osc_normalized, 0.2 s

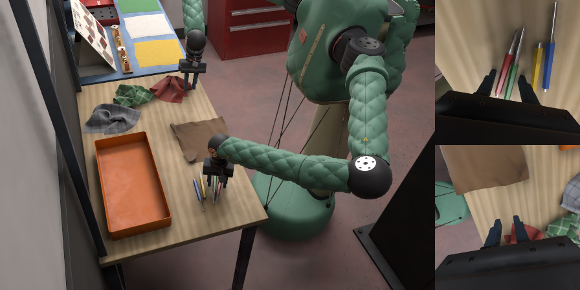R 617 -128 982, 17 17 -97, 98 0 17, 26. L 633 334 863, 0 0 -100, 92 -40 0, 48. Base. Camera 966 1176 2011, -25 -65 -72, -95 31 5

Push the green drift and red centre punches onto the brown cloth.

[0.000, 0.000, 0.000, 0.000, 0.000, 0.000, 0.53, 0.001, 0.001, 0.002, 0.000, 0.000, 0.000, 0.86, 0.000, 0.000, 0.000]
